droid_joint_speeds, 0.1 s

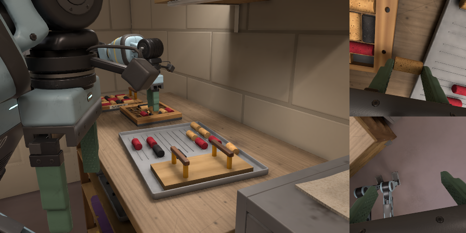R joints 144 73 -80 119 -70 112 -130, 403 -364 192, 0 0 -100, 0 -100 0, 110. L joints 137 74 -93 116 -83 96 -115, 452 378 86, 1 0 -100, 38 -93 1, 48. Torso joints 276. Base. Camera 509 -666 369, 2 95 -30, 100 -3 -2

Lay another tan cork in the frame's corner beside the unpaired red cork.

[0.00, 0.00, 0.00, 0.00, 0.00, 0.00, 0.00, 0.00, -0.03, 0.70, 0.10, 0.24, -0.04, 0.08, -0.34, 0.60, 0.000, 0.000, 0.000, 0.00]
